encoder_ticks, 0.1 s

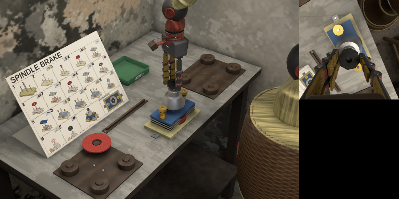R joints 15 -1 34 110 0 37 123, 450 -112 174, -1 0 -100, -66 75 1, 46. Torso joints 263. Base. Camera 223 1225 1072, 19 -79 -58, -97 -22 -1
2221,2039,2440,3298,2052,2468,3451,46,263,0,0,2048

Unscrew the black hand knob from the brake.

2222,2038,2440,3298,2051,2465,3384,33,263,0,0,2048
